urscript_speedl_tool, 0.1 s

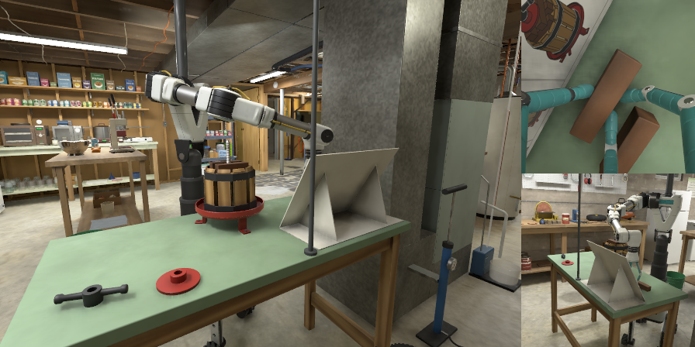R 206 321 984, 1 100 0, -54 0 84, 29, tips 0 -25 199, 14 12 197, -14 12 197. Base. Camera 342, 0 18 98, 100 1 0

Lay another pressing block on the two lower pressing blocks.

speedl(in_tool([0.021, 0.004, -0.081, -0.02, 0.00, -0.09]), a=5)
rq_move(235)
set_thumb([0.000, -0.011, 0.010])
set_index([0.026, -0.005, 0.003])
set_middle([-0.023, -0.004, 0.003])
set_base([0.000, 0.000, 0.00])
